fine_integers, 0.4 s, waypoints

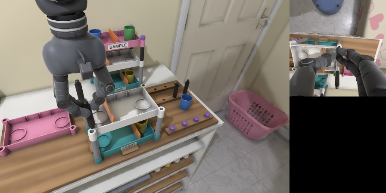R 672 -25 280, 0 -1 -100, 36 93 -1, 4, tips 0 -14 175, 15 10 177, -15 14 177. Base. Camera 383 116 577, 48 -58 -66, -74 -67 6
67225,-2525,28032,-5796,-30862,230,359,0,-1425,17532,1517,1006,17690,-1517,1364,17734,0,0,0

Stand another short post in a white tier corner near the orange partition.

67197,-2460,27446,-5796,-30873,197,0,0,-118,16933,1517,199,17375,-1517,-32,17138,1,2,-3
